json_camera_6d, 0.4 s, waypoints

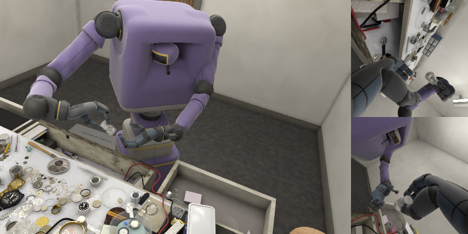R -239 20 874, 57 67 47, 76 -65 1, 16, tips 17 22 105, 26 54 107, 7 54 107. L -176 51 962, -67 -53 -52, 65 -76 -7, 44, tips 17 -10 106, 26 -70 107, 7 -70 107. Camera 720, 14 -82 -56
{"right": {"position": [-0.239, 0.020, 0.874], "rotation": [-0.314, -0.350, 0.883, 0.757, -0.653, 0.010], "gripper": 0.016, "thumb": [0.017, 0.022, 0.105], "index": [0.026, 0.054, 0.107], "middle": [0.007, 0.054, 0.107]}, "left": {"position": [-0.176, 0.051, 0.962], "rotation": [0.363, 0.384, -0.849, 0.649, -0.758, -0.065], "gripper": 0.044, "thumb": [0.017, -0.010, 0.106], "index": [0.026, -0.070, 0.107], "middle": [0.007, -0.070, 0.107]}}

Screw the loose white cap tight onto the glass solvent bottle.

{"right": {"position": [-0.245, -0.006, 0.891], "rotation": [-0.515, -0.199, 0.834, 0.569, -0.807, 0.159], "gripper": 0.002, "thumb": [0.021, 0.047, 0.097], "index": [0.026, 0.038, 0.099], "middle": [0.007, 0.046, 0.103]}, "left": {"position": [-0.176, 0.051, 0.962], "rotation": [0.363, 0.385, -0.849, 0.648, -0.759, -0.067], "gripper": 0.045, "thumb": [0.017, -0.010, 0.106], "index": [0.026, -0.071, 0.107], "middle": [0.007, -0.071, 0.107]}}
